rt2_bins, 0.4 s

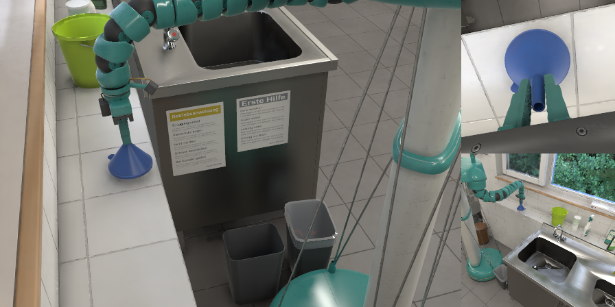R 553 305 975, -2 -1 -100, -74 67 1, 17. Camera -210 1097 1698, 40 -70 -59, -87 -49 -2

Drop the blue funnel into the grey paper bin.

0 128 128 152 128 128 128 231
